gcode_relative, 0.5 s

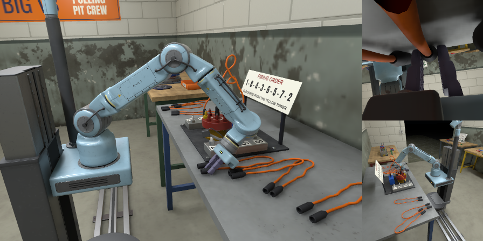R 448 -250 865, -70 -2 -72, 3 -100 0, 18. Base. Camera 196 -946 1297, 21 92 -33, 97 -23 -3

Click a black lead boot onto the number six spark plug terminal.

G91 G1 X20.0 Y24.9 Z62.2 A-0.4 B-21.7 C-1.3 S0.3
